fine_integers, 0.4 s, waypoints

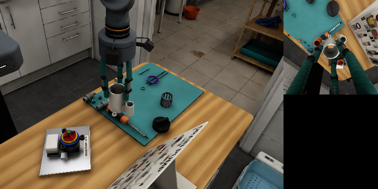R 470 320 185, 1 1 -100, 100 9 1, 56. Base. Camera 878 -79 672, -46 60 -65, 74 67 8
46984,31980,18455,21231,23150,261,5615,0,0,0

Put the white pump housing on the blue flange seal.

42851,15916,19501,22360,22076,53,5184,-1,19,0
